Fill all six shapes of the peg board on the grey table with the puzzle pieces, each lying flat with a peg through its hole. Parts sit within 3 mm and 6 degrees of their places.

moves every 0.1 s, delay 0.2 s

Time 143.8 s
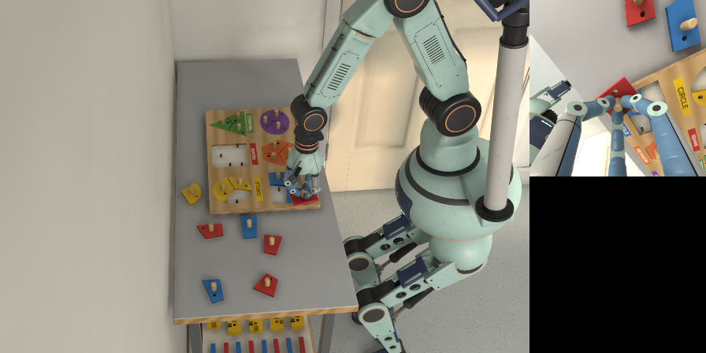C543 R527788545501600499427502568008t500488646i511507646m490505646e573653558

R475500530501456501500
R475501530500457501500
R475500531500456500500
R475500531501456500500
R475500530501456501500
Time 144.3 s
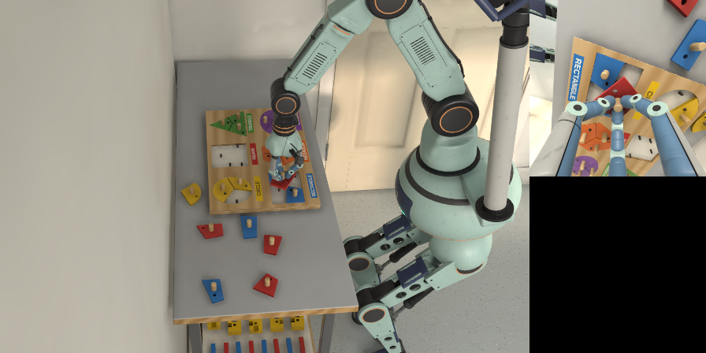C543 R514788562501600499400501493008t500488646i511507646m490505646e566657564

R475500529501457501500
R475500530501456500500
R475500531501456500500
R475500530500457500500
R475500530500456501500
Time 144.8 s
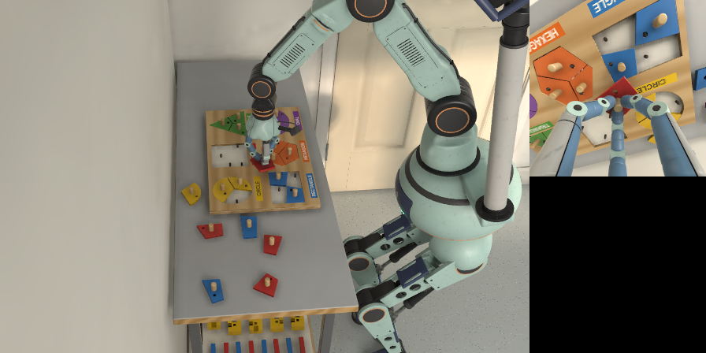C543 R501788579501600500438501422008t500488646i511507646m490505646e558663570

R475500531500456501500
R476500530501458500500
R479502526501461500500
R482504522500467501500
R487509516500478501500
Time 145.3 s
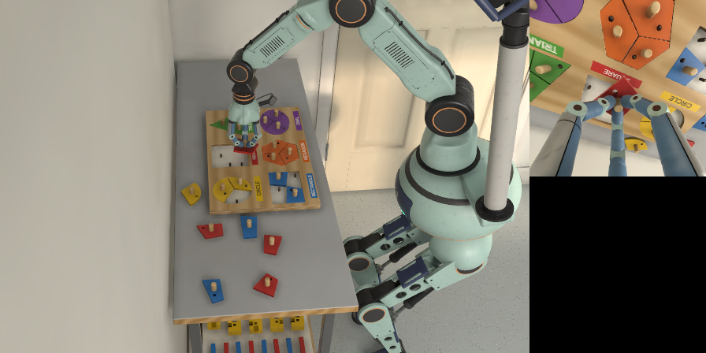C543 R488788596501600500513500401008t500488646i511507646m490505646e551671578

R492513509501487501500
R497512504501494501500
R499508501500498500500
R500504500
hold
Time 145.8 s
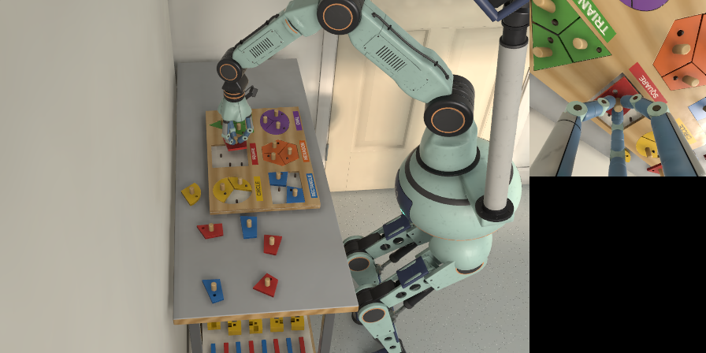C543 R483793602500600500542500409008t500488646i511507646m490505646e547676581

hold
hold
R500501500500499500500i493495496m507497497
R499503499
R499505499
R500506500
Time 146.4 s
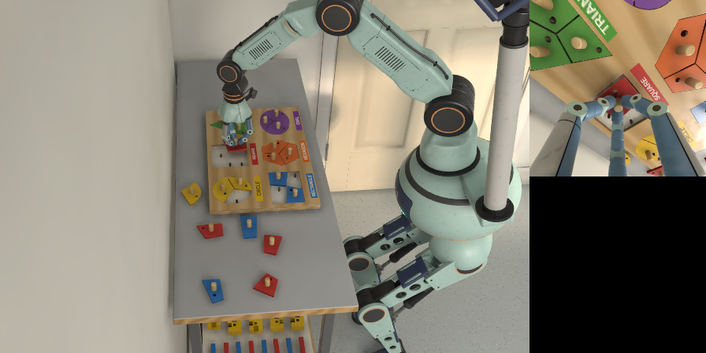C543 R483795602500600500543500410008t500488646i511506646m490506647e547677581

R500505500t500503499i495497497m505498498
R500504500
R500504500
R500504500t500504498
R500504501
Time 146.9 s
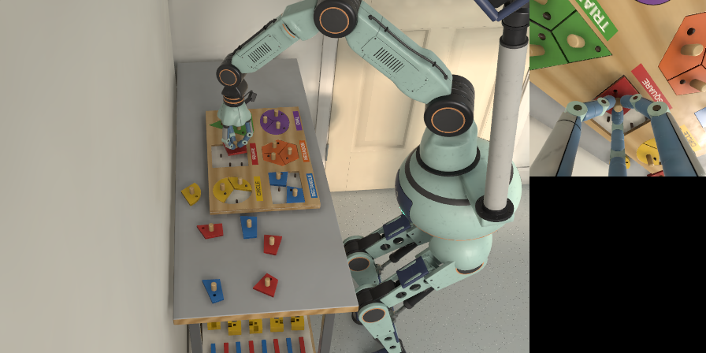C543 R483797602500600500543500410009t500487647i511507646m490506647e546678581

R501504501
hold
hold
Rt500503499i496497498m504498498
Rt500501499i499499499m501499499
